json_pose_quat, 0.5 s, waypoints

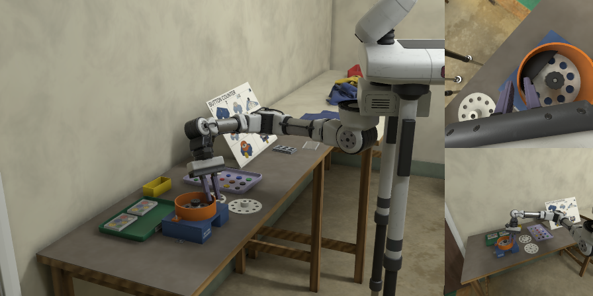R 683 212 92, -28 37 -88, 80 61 0, 20. Base. Camera 363 1716 781, 18 -93 -32, -98 -18 -3
{"arm": {"position": [0.683, 0.212, 0.092], "rotation": [0.215, -0.430, -0.870, -0.108], "gripper": 0.020}, "base": [0.000, 0.000, 0.000]}

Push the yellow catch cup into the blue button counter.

{"arm": {"position": [0.745, 0.150, 0.130], "rotation": [0.211, -0.504, -0.827, -0.131], "gripper": 0.058}}
